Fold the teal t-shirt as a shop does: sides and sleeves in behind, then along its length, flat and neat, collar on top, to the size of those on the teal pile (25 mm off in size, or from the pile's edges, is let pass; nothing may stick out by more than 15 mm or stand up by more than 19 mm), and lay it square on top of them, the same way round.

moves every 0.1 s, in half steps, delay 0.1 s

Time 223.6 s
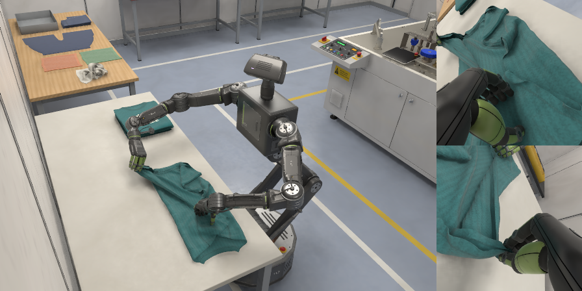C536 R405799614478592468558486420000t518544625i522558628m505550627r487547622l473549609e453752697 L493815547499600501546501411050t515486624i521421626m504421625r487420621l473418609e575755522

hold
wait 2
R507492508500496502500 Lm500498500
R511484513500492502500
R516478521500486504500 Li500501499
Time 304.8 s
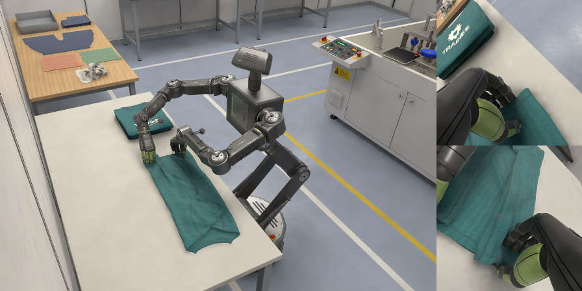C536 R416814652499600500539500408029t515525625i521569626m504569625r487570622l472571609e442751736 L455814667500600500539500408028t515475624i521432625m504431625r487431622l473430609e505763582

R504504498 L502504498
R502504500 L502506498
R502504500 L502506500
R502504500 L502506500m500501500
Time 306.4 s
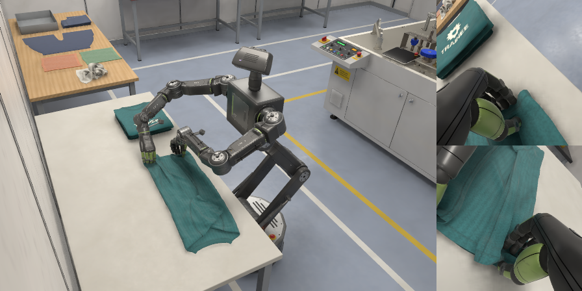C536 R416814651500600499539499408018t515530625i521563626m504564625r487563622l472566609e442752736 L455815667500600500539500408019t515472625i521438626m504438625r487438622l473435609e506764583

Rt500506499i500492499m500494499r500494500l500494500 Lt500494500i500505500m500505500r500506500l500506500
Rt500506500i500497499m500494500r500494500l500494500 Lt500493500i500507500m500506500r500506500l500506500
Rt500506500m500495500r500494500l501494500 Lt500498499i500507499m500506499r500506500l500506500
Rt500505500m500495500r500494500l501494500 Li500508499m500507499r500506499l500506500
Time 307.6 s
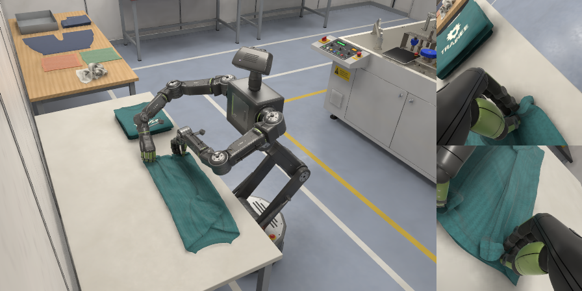C536 R416814651499600499539499408000t515542625i521557625m504553626r488549621l472550609e442752736 L455815667500600500539500408003t515469624i521451625m504449626r487453621l472451610e506764583

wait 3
Li500511496
hold
hold
Lt502480494m500506498
hold
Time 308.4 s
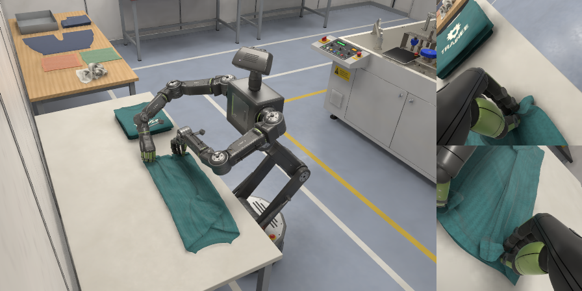C536 R416814651499600499539499408000t515543625i521557626m503553626r487548621l472550609e442752736 L455815667500600500539500408002t515468625i522452625m504450626r487453621l472451610e506764583

hold
Lt502479493m500506497
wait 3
R502502502500500498500t502520491i499490496m501493496r500501500l500501500
R502500504496500496500t501507496i500498498m501502498r499509501l499506501
R502498504494500494500t500488500i500510500m501513500r499521502l500515501
R502494502491500493500t499479500i500515500m500515499r500522500l500521500
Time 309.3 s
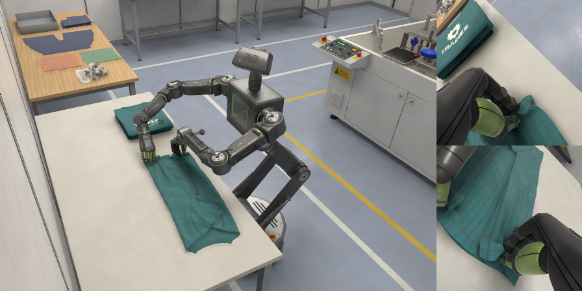C536 R416814652501600498539498408000t516543624i521557625m504554626r487550622l472552610e442752736 L455815667500600500539500408002t515468625i522452625m503451625r487453621l472451610e506764583

R502488502t499476501i500515500m500515500l500515499
R500486502t500485500m500509500l501507499
R500486502t500495500i500502500l500505499
R502490502t500501500
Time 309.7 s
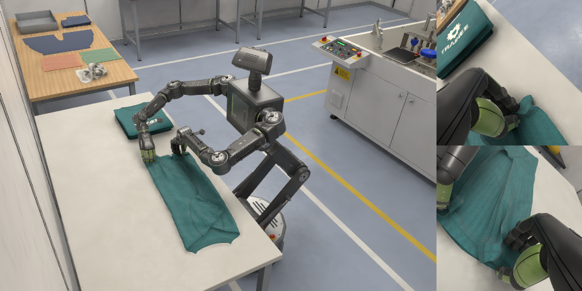C536 R416813652504600494539493408036t515521624i521573625m504571625r487572622l472571609e442753737 L455815667500600500539500408002t515468625i522452625m503451625r487453621l472451610e506764583

hold
Rt500501500
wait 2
R502498498498500500500t500502500i500498500m500497500r500498500l501497500
R502498494t500503500i500499500m500499500
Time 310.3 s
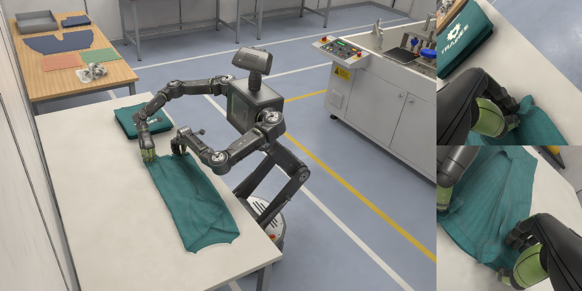C536 R416812653504600494539493408036t515521624i521573625m504572625r487572622l472575609e442752738 L455815667500600500539500408002t515468625i522452625m503451625r487453621l472451610e506764583

R502500494496500500500t501510498i500495499m500497499r500498500
R503502492496500498500t500503500i500498500l500499500
R504506496t500509498i500495499m500496499r500494500l500495500
R502508498498498500500t499500500i500500501m500499500r500495500
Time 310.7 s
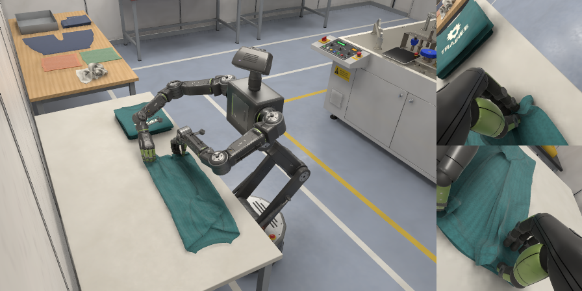C536 R416812651505600491539490408026t516528623i521569625m504569625r487570622l473572609e442753737 L455815667500600500539500408002t515468625i522452625m503451625r487453621l472451610e506764583

R500506498t500496501m500501501r500501500l500501500
R502502498
R502500500i500501500
hold
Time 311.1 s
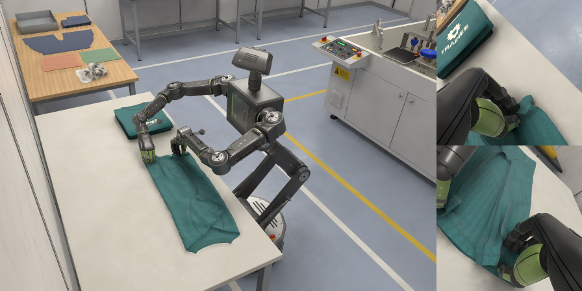C536 R416814651505599490539489409027t515527624i521569626m504569625r487569622l473571609e442755737 L455815667500600500539500408002t515468625i522452625m503451625r487453621l472451610e506764583

Rt500498500
Rt499497500
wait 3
R502500500
R502502498t500498501
R502504498
R502504500
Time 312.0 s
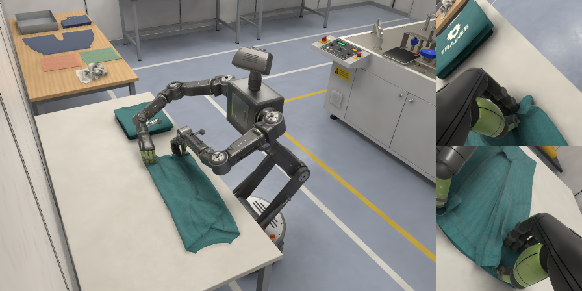C536 R416814651505599490539489409030t515524624i521569625m504569625r487570622l473572609e442755737 L455815667500600500539500408002t515468625i522452625m503451625r487453621l472451610e506764583

R502506500
hold
R504506500
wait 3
R502508500502500500500t499498500
R504508498506500502500
R504508498508500503500
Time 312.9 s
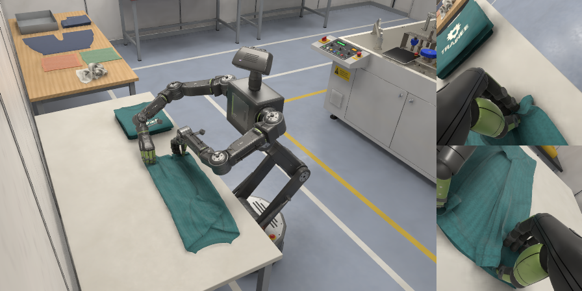C536 R416814651504600491539490409029t515525625i521569625m504569625r487570622l473572609e442755736 L455815667500600500539500408002t515468625i522452625m503451625r487453621l472451610e506764583

R504508498508500503500
R504508498508500503500
hold
hold
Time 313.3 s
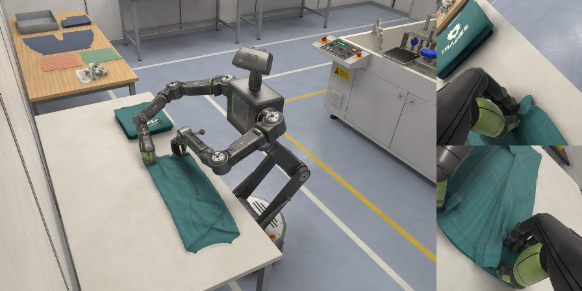C536 R416815651502600497539497408030t515524624i521569625m504569625r487570622l473572609e442753735 L455815667500600500539500408002t515468625i522452625m503451625r487453621l472451610e506764583

hold
Rm500501500
hold
Ri500501500
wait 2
Rt499504500i500496500m500495500r500495500l500495500
R502508500t500504500
Rt500505500i500496500m500495500r500495500l500495500
Rt500505500i500496500m500495500r500494500l500495500
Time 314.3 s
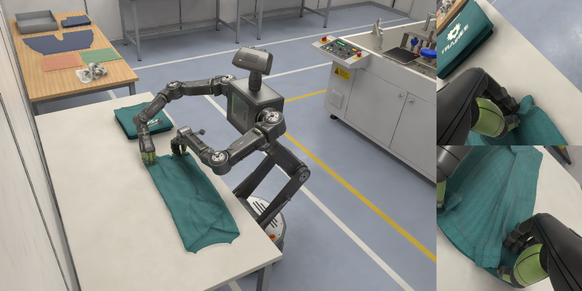C536 R416815650501600498539498408025t515526624i521566625m504566625r487566622l472568609e442753735 L455815667500600500539500408002t515468625i522452625m503451625r487453621l472451610e506764583

Ri500496500m500495500l500495500
Rt500505500i500495500m500495500r500494500l500495500
Rt500505500i500495500m500494500r500494500l500495500
Rt500506500i500495500m500494500r500494500l500495500
